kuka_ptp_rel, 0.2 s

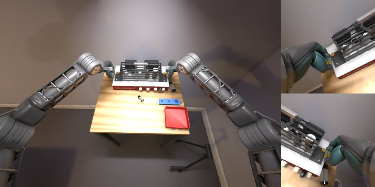R joints 63 33 -61 80 44 -68 45, 695 -168 106, 0 10 -99, 100 -2 0, 9, tips 14 36 123, 24 61 125, 5 59 125, -10 43 56. L joints 66 39 -65 84 49 -65 45, 683 189 109, 0 -10 -99, -100 1 0, 11, tips 15 -34 124, 24 -58 125, 7 -61 125, -10 -43 56. Torso joints 401. Head 1 59. Camera 228 1 650, 51 1 -86, 2 -100 0

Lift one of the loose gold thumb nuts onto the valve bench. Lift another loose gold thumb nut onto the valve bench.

R: PTP_REL {A1 -0.23, A2 -0.56, A3 0.53, A4 -7.15, A5 1.81, A6 4.51, A7 -5.57}
R: GRIP(0.0)
L: PTP_REL {A1 -2.51, A2 2.98, A3 -1.94, A4 -0.19, A5 0.21, A6 5.35, A7 -0.95}
L: GRIP(0.0)
L: SET_thumb({thumb_x -1.0, thumb_y 1.2, thumb_z 0.1})
L: SET_middle({middle_x -0.3, middle_y -1.0, middle_z 0.0})
SET_torso({t1 -1.2})
